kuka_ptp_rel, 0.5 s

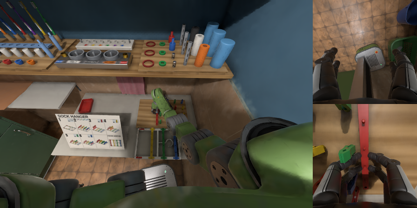R joints -8 31 11 39 150 97 82, 598 -122 823, 0 0 -100, 22 98 0, 12, tips 19 -14 146, 18 14 145, -18 14 145, -18 -14 145. L joints 90 -52 63 82 38 -114 103, 84 440 871, 0 0 -100, 91 -42 0, 126, tips 18 74 147, 18 -74 147, -18 -74 147, -18 74 147. Torso joints 817. Base. Head -12 54. Camera 104 -14 1654, 57 -12 -81, -20 -98 0

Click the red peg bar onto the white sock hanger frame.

R: PTP_REL {A1 -0.50, A2 -6.92, A3 9.16, A4 7.27, A5 -6.07, A6 12.98, A7 -5.58}
R: GRIP(0.0)
R: SET_thumb({thumb_x 0.0, thumb_y 6.8, thumb_z -4.9})
R: SET_index({index_x 0.0, index_y -8.9, index_z -7.1})
R: SET_middle({middle_x 0.0, middle_y -8.7, middle_z -8.4})
R: SET_ring({ring_x 0.0, ring_y 8.5, ring_z -8.0})
L: PTP_REL {A1 0.11, A2 0.02, A3 -0.01, A4 -0.01, A5 0.03, A6 -0.01, A7 -0.11}
